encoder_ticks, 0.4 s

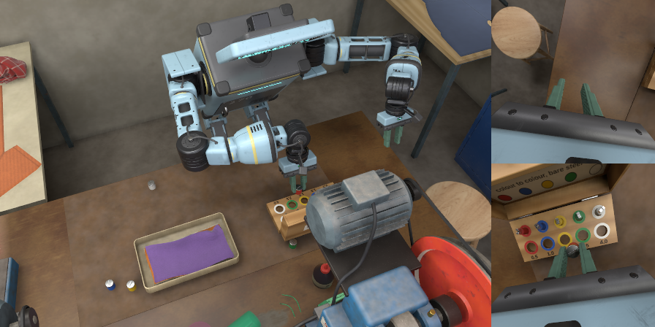R joints 129 15 -84 95 79 -94 81, 550 -17 90, 25 -1 -97, -3 -100 0, 23. L joints 130 71 -81 116 86 -90 45, 511 360 113, 26 0 -96, 0 -100 0, 32. Torso joints 262. Base. Camera 1249 -464 1239, -58 22 -78, 37 93 -1
3519,2223,1087,3132,2950,980,2968,23,3531,2851,1125,3365,3030,1020,2561,32,262,0,0,2048

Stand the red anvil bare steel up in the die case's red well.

3518,2055,1070,2958,2936,1002,2950,0,3531,2852,1125,3365,3030,1021,2560,32,262,0,0,2048
